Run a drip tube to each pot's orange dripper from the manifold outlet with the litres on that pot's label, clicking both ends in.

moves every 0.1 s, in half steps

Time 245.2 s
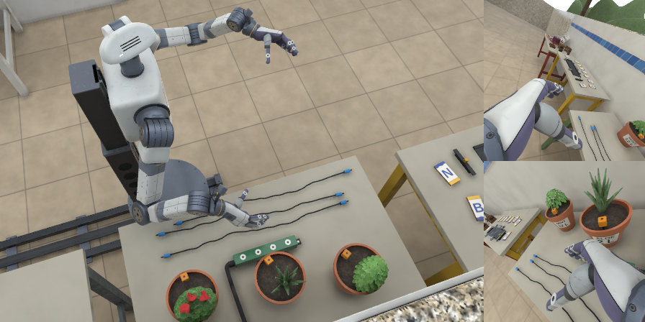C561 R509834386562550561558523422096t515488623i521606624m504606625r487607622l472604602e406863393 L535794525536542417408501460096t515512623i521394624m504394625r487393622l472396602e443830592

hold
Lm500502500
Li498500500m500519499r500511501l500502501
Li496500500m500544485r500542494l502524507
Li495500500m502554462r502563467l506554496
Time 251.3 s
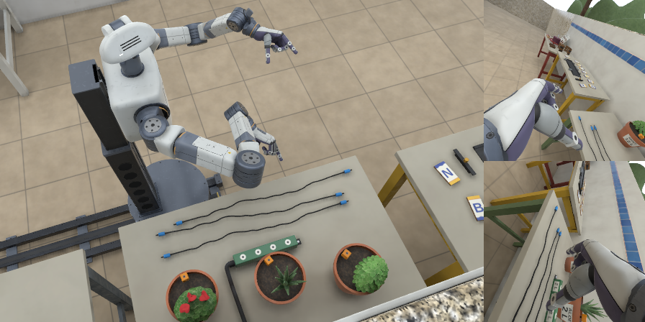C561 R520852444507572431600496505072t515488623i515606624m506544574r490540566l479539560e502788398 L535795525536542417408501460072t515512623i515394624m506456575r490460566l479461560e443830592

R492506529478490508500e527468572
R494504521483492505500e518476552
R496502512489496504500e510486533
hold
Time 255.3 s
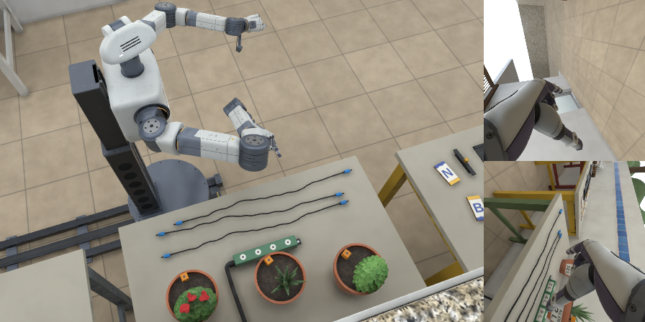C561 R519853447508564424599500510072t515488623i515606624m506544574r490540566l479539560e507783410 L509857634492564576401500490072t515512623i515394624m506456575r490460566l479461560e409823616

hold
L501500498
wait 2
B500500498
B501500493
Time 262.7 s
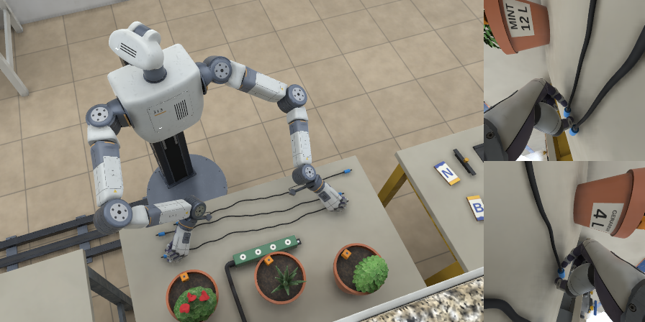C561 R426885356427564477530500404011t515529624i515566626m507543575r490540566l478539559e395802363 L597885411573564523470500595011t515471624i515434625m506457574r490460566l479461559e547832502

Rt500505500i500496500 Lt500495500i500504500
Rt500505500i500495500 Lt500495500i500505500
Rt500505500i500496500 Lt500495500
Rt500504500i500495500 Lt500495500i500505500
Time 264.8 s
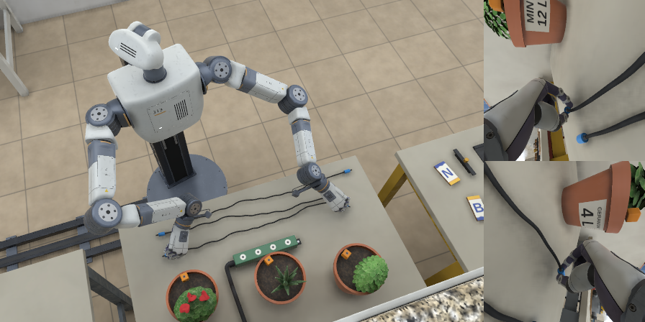C561 R428879356439577481526497404002t515536624i516560625m507545563r490542557l478542551e388796361 L598880406562576520462507592000t507459622i523442626m507455563r490458557l478459551e548831500

R525462497504506465500 L506456464476486527500t516483493i497522489r500498499
R534462496504506465500 L505452461476484527500t515477491i503520491
R539466495504506465500 L505452461476484527500t508476491i504519492e505484471
R543468493504506465500 L505450458475484526500t500475490
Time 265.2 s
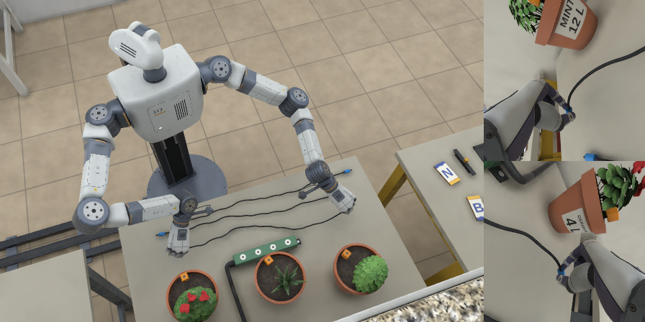C561 R435872356458590486521495402002t515536624i516560625m507545563r490542556l478542551e381792360 L599871398545588512451514586002t523465624i517442625m507455563r490457556l478459551e548829495

R548470494504504465500 L502446456475484526500t497477491i503520492
R552472495504504465500 L499444453475484526500i500522490
R558474495504506465500 L498440450475484526500
R561476494504506465500 L497440449476486524500
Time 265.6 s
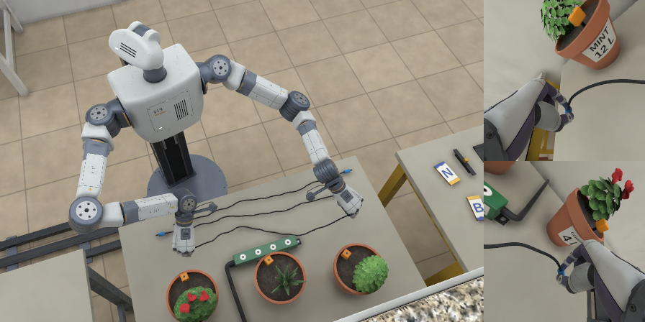C561 R446867355480597490516493402002t515536624i516560625m507545563r490542556l478542551e378792360 L598860389528596499439518577002t518464624i518441626m507455563r490457556l478459551e548827488

R563478494504506465500e498500499 L494442449477486525500
R562480496506506464500e504504501 L494442449476484527500
R563482494506506464500e503504500 L492442448476484527500
R561486494504504465500 L491444450475484526500
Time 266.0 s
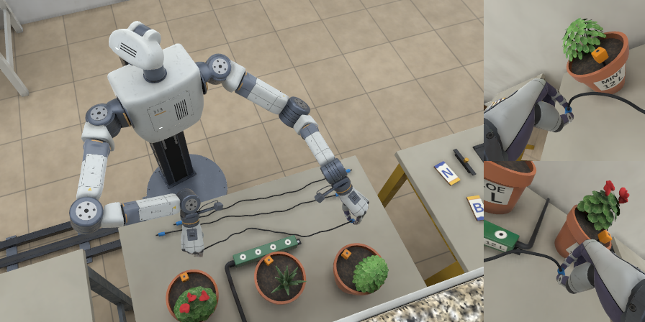C561 R460863354503600494510494401002t515536624i516560625m507545563r490542556l478542551e378792360 L597849378511598485428518567002t518464624i518441626m507455563r490457556l478459551e547823478

R561490494504504465500 L490448451475484526500
R558492495504506465500 L490448454475484526500
R554496496504506465500 L491452457476486524500
R548498497504506465500 L490458461477486525500
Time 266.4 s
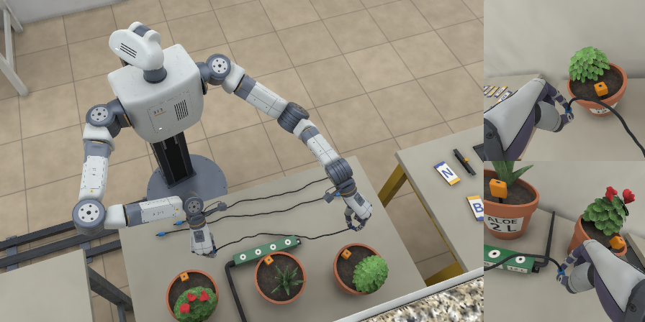C561 R472861353526596497506495400002t515536624i516560625m507545563r490542556l478542551e379797360 L594839368496595469418515556002t518464624i518441625m507455563r490457556l478459551e545821470

R547498496504506462500t504521492r500501499 L490462461476484527500
R542502495503506464500e499530504 L490466464475484526500
R539506495504506465500e496530505 L489470466475484526500
R535510497503504467500e493532505 L491478470476486524500
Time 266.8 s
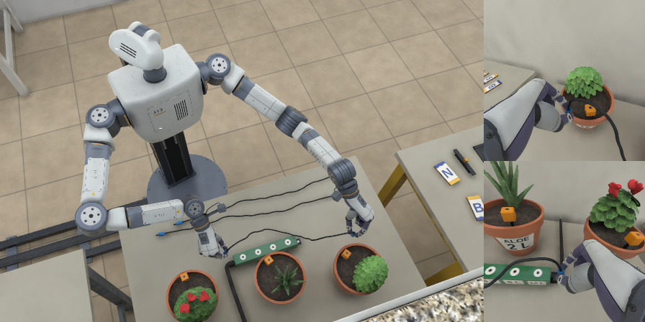C561 R482861352549587498501497400002t515536624i516560625m507545563r490543556l478542551e379802361 L592831360484586452411508545002t518464624i518441625m507455563r490457556l478459551e543819465

R528514499504504470500e491534505 L491486473480486522500
R520514498504504475500 L493494479484490518500
R512510497502504484500 L494498485489492511500
R506506499500502490500 L498502493494496508500
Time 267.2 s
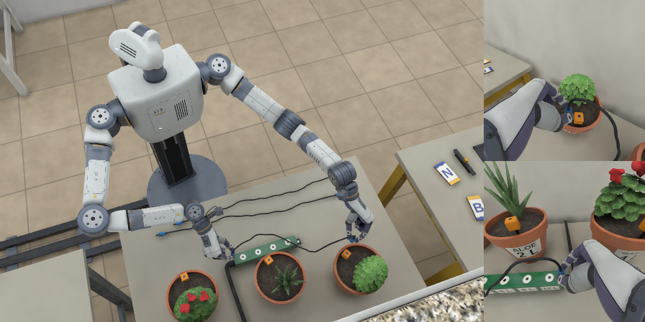C561 R487863352563578499498500400002t515536624i516560625m507545563r490543556l478542551e378808362 L590829355477578441407501537002t518464624i518441625m507455563r490457556l478459551e541820462

hold
hold
hold
hold
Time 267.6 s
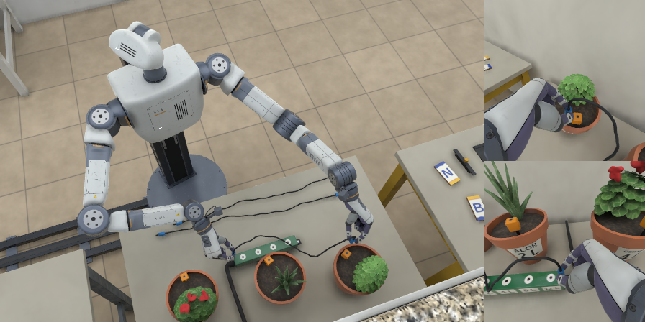C561 R487863352564577498498500400002t515536624i516560625m507545563r490543556l478542551e378809362 L590829355476577440407500536002t518464624i518441625m507455563r490457556l478459551e541820462

hold
hold
hold
hold
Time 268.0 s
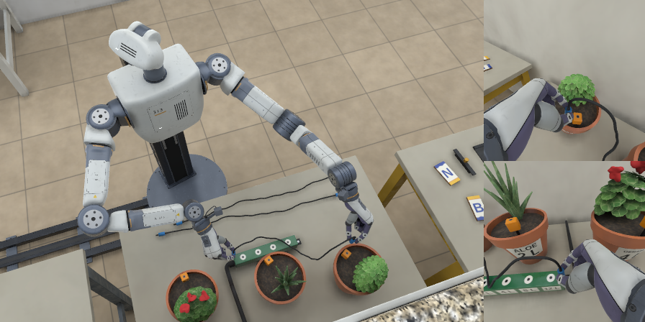C561 R487863352564577498498500400002t515536624i516560625m507545563r490543556l478542551e378809362 L590829355476577440407500537002t518464624i518441625m507455563r490457556l478459551e541820462

hold
hold
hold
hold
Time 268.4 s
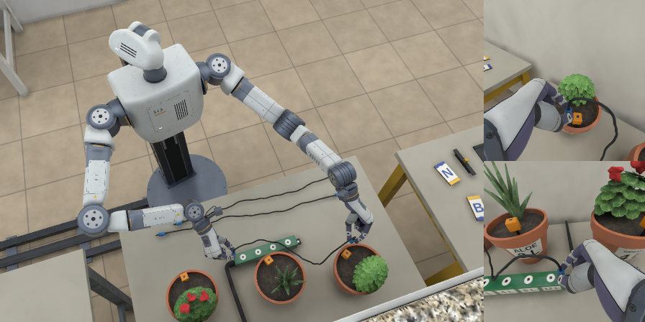C561 R487863352564577498498500400002t515536624i516560625m507545563r490543556l478542551e378809362 L590829355476577440407500537002t518464624i518441625m507455563r490457556l478459551e541820462

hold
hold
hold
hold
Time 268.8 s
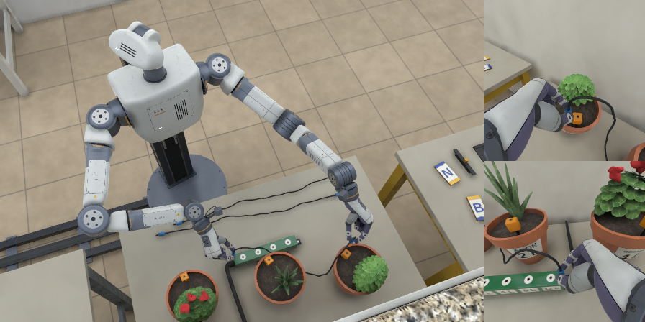C561 R487863352564577498498500400002t515536624i516560625m507545563r490543556l478542551e378809362 L590829355476577440407500537002t518464624i518441625m507455563r490457556l478459551e541820462

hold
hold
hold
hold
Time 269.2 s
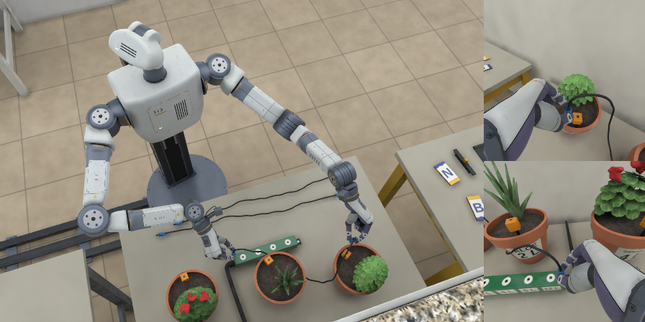C561 R487863352564577498498500400002t515536624i516560625m507545563r490543556l478542551e378809362 L590829355476577440407500537002t518464624i518441625m507455563r490457556l478459551e541820462

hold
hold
R504502498t504525490i505475489 L498500496t502474489i503526488
R508502499t504528487i505472486 L496502492t503471487i504529486
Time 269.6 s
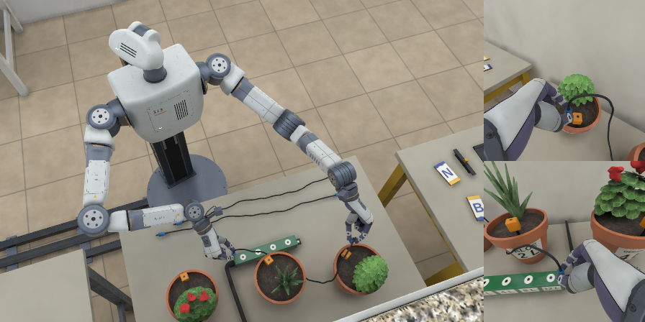C561 R488863352564577498497500400002t515536624i516559625m507545563r490543556l478542551e378809362 L590829355476577440407500537002t518464624i517441625m507455563r490457556l478459551e541820462

R517506501t504529487i506471486 L492506484500500497500
R523508500501500498500 L490508480i506529486
R528510499 L488510473500500497500
R530510498501500498500 L488510473501500496500
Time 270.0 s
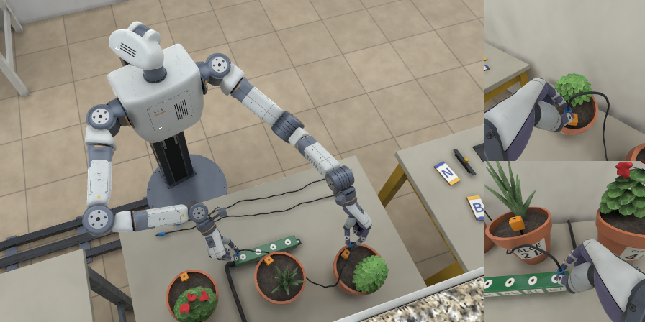C561 R492865352565576499498500400001t515536624i516559625m507545563r490543556l478542551e382811363 L588830351478577440407501537001t518464624i516441625m507455563r490457556l478459551e539820459

R526512500 L490512477
R518514499 L492512484500500497500t502470487
R510514500 L496512492
R504512501e507500501 L498512496
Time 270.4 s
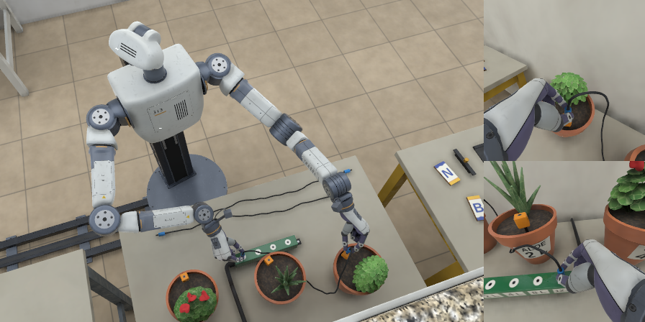C561 R496867352565576499498501400001t515536624i516559625m507545563r490543556l478542551e386813364 L586833347479577440407503537001t518464624i516441625m507455563r490457556l478459551e538820457

R500512500 L500514500
R500512500 L500514500
R500512500 L500512500t501471486i506530485
R500514500 L500516500
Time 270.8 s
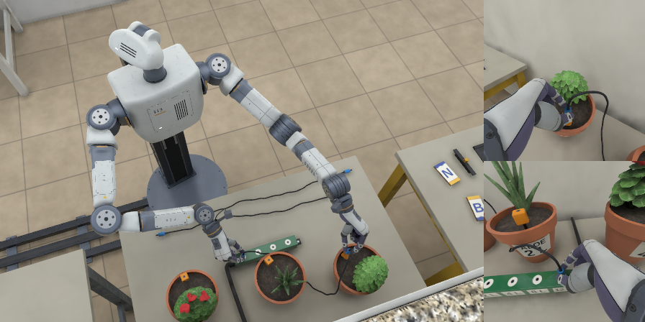C561 R496869352565576499498500400001t515536624i516559625m507545563r490543556l478542551e386813364 L587835347479577440407504537001t518464624i516441625m507455563r490457556l478459551e537821457

R500516500 L500520500
R500518500 L500524500
L500528497t500472487
R500514500 L500530497
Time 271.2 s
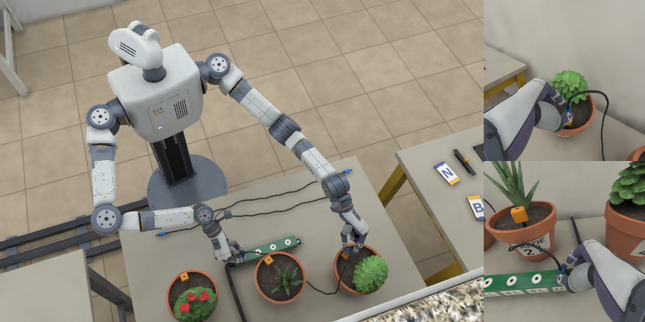C561 R496870352565576498498500400001t516536624i516559625m507545563r490543556l478542551e386814364 L587835347480577439407504536000t518463624i516441625m507455563r490457556l478459551e537821457

R501514498 L500530497
R501514498 L500532497
hold
Lt498472488
